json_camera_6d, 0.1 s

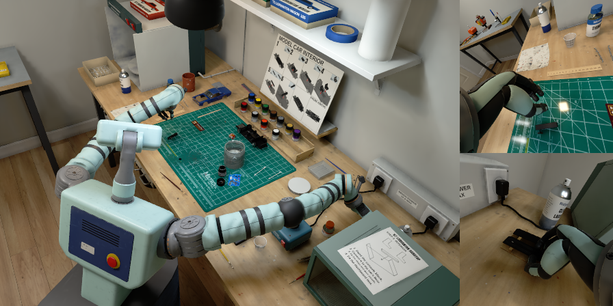R 521 259 1397, 37 55 75, 46 59 -66, 8, tips 15 24 90, 15 53 91, 5 37 59. L -280 -163 1727, 21 58 79, 92 14 -35, 14, tips 13 -26 105, 21 -53 105, 5 -52 105. Base. Camera 1889, 3 -75 -66
{"right": {"position": [0.521, 0.259, 1.397], "rotation": [0.806, -0.590, 0.034, 0.461, 0.591, -0.661], "gripper": 0.008, "thumb": [0.015, 0.024, 0.090], "index": [0.015, 0.053, 0.091], "middle": [0.005, 0.037, 0.059]}, "left": {"position": [-0.280, -0.163, 1.727], "rotation": [0.319, -0.801, 0.507, 0.924, 0.144, -0.353], "gripper": 0.014, "thumb": [0.013, -0.026, 0.105], "index": [0.021, -0.053, 0.105], "middle": [0.005, -0.052, 0.105]}, "base": [0.000, 0.000, 0.000]}

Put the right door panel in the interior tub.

{"right": {"position": [0.522, 0.245, 1.385], "rotation": [0.807, -0.590, 0.033, 0.461, 0.593, -0.661], "gripper": 0.000, "thumb": [0.015, 0.027, 0.089], "index": [0.015, 0.050, 0.090], "middle": [0.005, 0.037, 0.056]}, "left": {"position": [-0.281, -0.163, 1.726], "rotation": [0.318, -0.801, 0.506, 0.924, 0.143, -0.354], "gripper": 0.014, "thumb": [0.013, -0.026, 0.105], "index": [0.021, -0.054, 0.105], "middle": [0.005, -0.052, 0.105]}, "base": [0.000, 0.000, 0.000]}
